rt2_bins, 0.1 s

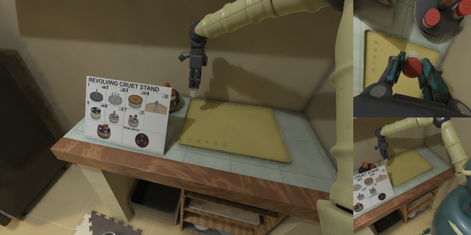R 861 -196 213, 0 0 -100, 94 -35 0, 42. Base. Camera 135 -12 596, 76 -10 -64, -12 -99 0

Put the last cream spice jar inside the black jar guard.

0 133 146 133 128 128 131 183 128 128 128
